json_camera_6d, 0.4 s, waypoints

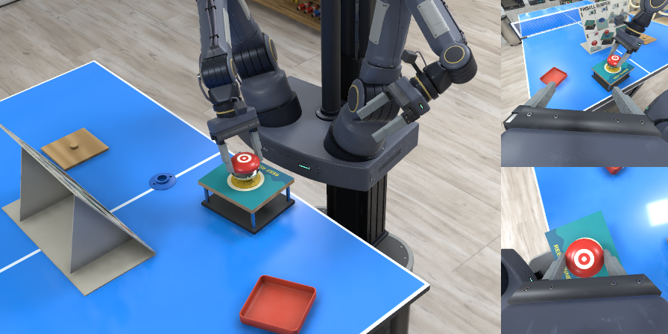R -14 -12 1883, 27 92 27, -86 36 -37, 69. L 261 -93 1718, -81 57 16, -15 -46 87, 110. Camera 1313, -7 -80 -60
{"right": {"position": [-0.014, -0.012, 1.883], "rotation": [0.439, 0.133, -0.889, -0.858, 0.357, -0.371], "gripper": 0.069}, "left": {"position": [0.261, -0.093, 1.718], "rotation": [-0.567, -0.684, -0.459, -0.151, -0.461, 0.874], "gripper": 0.110}}

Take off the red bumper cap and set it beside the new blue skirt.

{"right": {"position": [-0.014, -0.015, 1.883], "rotation": [0.438, 0.131, -0.889, -0.857, 0.359, -0.370], "gripper": 0.059}, "left": {"position": [0.241, -0.086, 1.719], "rotation": [-0.596, -0.666, -0.448, -0.138, -0.465, 0.875], "gripper": 0.085}}
